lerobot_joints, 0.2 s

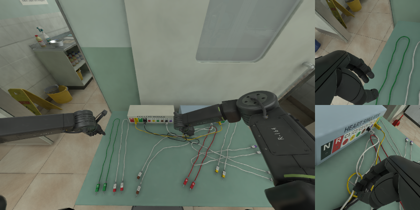R joints 87 24 -129 95 -117 76 -10, 499 -179 75, 15 15 -98, 14 -98 -13, 8, tips 13 28 104, 20 48 106, 6 49 105, -8 35 47, -18 35 43. L joints 104 68 -130 124 -127 70 -50, 434 310 172, 1 -30 -95, -48 -84 26, 19, tips 12 -23 104, 20 -55 105, 5 -55 106, -8 -34 55, -18 -33 50. Torso joints 803. Base. Camera 135 2 695, 70 0 -71, 1 -100 0
{"right_j1.pos": 87.1, "right_j2.pos": 24.4, "right_j3.pos": -129.4, "right_j4.pos": 95.1, "right_j5.pos": -117.4, "right_j6.pos": 75.7, "right_j7.pos": -10.4, "right_grip.pos": 10, "right_thumb_x.pos": 12.8, "right_thumb_y.pos": 28.1, "right_thumb_z.pos": 104.1, "right_index_x.pos": 19.7, "right_index_y.pos": 48.3, "right_index_z.pos": 105.7, "right_middle_x.pos": 5.8, "right_middle_y.pos": 49.2, "right_middle_z.pos": 104.8, "right_ring_x.pos": -8.4, "right_ring_y.pos": 35.4, "right_ring_z.pos": 47.3, "right_little_x.pos": -18.4, "right_little_y.pos": 34.9, "right_little_z.pos": 43.0, "left_j1.pos": 103.7, "left_j2.pos": 68.4, "left_j3.pos": -130.5, "left_j4.pos": 123.9, "left_j5.pos": -126.7, "left_j6.pos": 69.7, "left_j7.pos": -49.6, "left_grip.pos": 24, "left_thumb_x.pos": 12.3, "left_thumb_y.pos": -23.5, "left_thumb_z.pos": 104.2, "left_index_x.pos": 20.1, "left_index_y.pos": -54.7, "left_index_z.pos": 105.1, "left_middle_x.pos": 5.4, "left_middle_y.pos": -55.3, "left_middle_z.pos": 105.6, "left_ring_x.pos": -8.2, "left_ring_y.pos": -34.0, "left_ring_z.pos": 55.3, "left_little_x.pos": -17.6, "left_little_y.pos": -32.6, "left_little_z.pos": 50.1, "t1.pos": 803.0, "forward.pos": 0.0, "left.pos": 0.0, "turn_left.pos": 0.0}

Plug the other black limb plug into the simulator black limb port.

{"right_j1.pos": 84.4, "right_j2.pos": 24.7, "right_j3.pos": -128.7, "right_j4.pos": 88.0, "right_j5.pos": -115.1, "right_j6.pos": 74.4, "right_j7.pos": -11.0, "right_grip.pos": 0, "right_thumb_x.pos": 14.7, "right_thumb_y.pos": 44.7, "right_thumb_z.pos": 97.9, "right_index_x.pos": 18.0, "right_index_y.pos": 38.9, "right_index_z.pos": 102.3, "right_middle_x.pos": 4.5, "right_middle_y.pos": 42.0, "right_middle_z.pos": 101.4, "right_ring_x.pos": -8.4, "right_ring_y.pos": 35.1, "right_ring_z.pos": 47.9, "right_little_x.pos": -18.0, "right_little_y.pos": 34.6, "right_little_z.pos": 43.3, "left_j1.pos": 103.7, "left_j2.pos": 68.4, "left_j3.pos": -130.5, "left_j4.pos": 123.8, "left_j5.pos": -126.7, "left_j6.pos": 69.7, "left_j7.pos": -49.7, "left_grip.pos": 24, "left_thumb_x.pos": 12.0, "left_thumb_y.pos": -23.6, "left_thumb_z.pos": 104.5, "left_index_x.pos": 19.8, "left_index_y.pos": -55.0, "left_index_z.pos": 105.5, "left_middle_x.pos": 5.4, "left_middle_y.pos": -55.3, "left_middle_z.pos": 105.6, "left_ring_x.pos": -8.3, "left_ring_y.pos": -34.0, "left_ring_z.pos": 55.3, "left_little_x.pos": -17.8, "left_little_y.pos": -32.9, "left_little_z.pos": 49.8, "t1.pos": 802.9, "forward.pos": 0.0, "left.pos": -0.1, "turn_left.pos": 0.0}
